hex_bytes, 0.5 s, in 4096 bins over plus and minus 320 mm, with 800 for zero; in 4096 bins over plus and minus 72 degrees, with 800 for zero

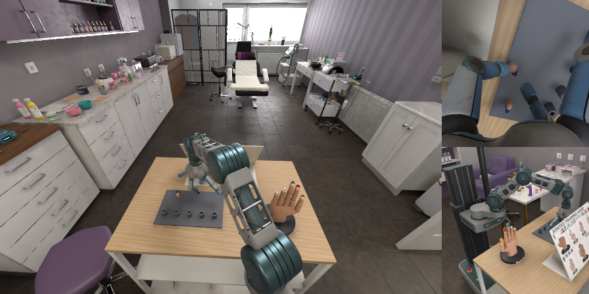R -115 678 582, 1 100 -1, -48 -1 -88, 32, tips 0 -25 157, 124 0 138, 0 25 157, -124 0 138. Base. Camera 752, 0 59 81, 100 0 0

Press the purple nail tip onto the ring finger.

7EA80782D8007FF7DACCF800800800800800800800800800800800800800800800
